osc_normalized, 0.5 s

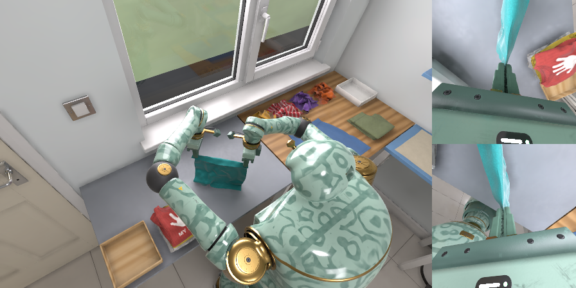R 394 -50 208, -7 7 -99, 70 -71 -10, 2. L 550 108 207, -8 7 -99, -70 70 11, 2. Base. Camera 32 397 1049, 49 -37 -79, -56 -83 5

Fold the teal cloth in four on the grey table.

[0.187, -0.178, -0.204, -0.068, -0.056, -0.001, 1.00, 0.181, -0.182, -0.208, -0.060, -0.065, 0.001, 0.92, 0.000, 0.000, 0.000]
